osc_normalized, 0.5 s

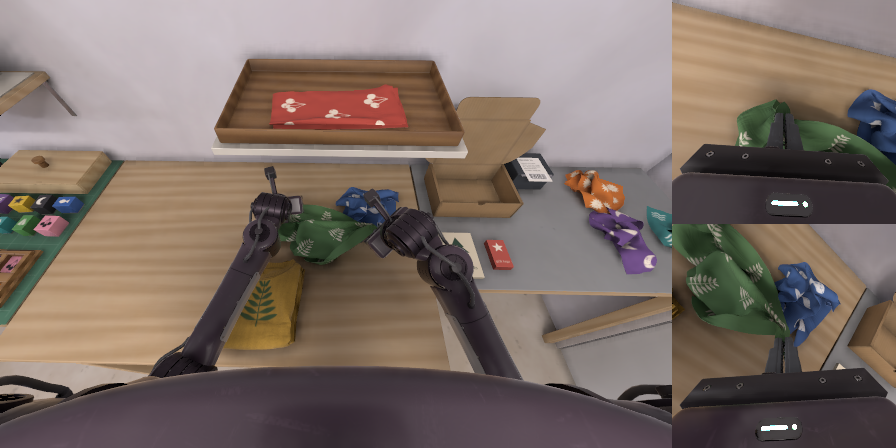R 481 -109 948, 56 9 -82, 60 -72 33, 3. L 625 146 876, 67 1 -75, 8 -99 6, 2. Base. Head 0 55. Camera 127 0 1489, 57 0 -82, 0 -100 0

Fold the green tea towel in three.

[0.022, -0.137, 0.057, -0.013, -0.068, 0.035, 1.00, -0.393, 0.119, 0.114, -0.059, -0.006, 0.058, 0.93, 0.000, 0.000, 0.000, 0.000, 0.000]
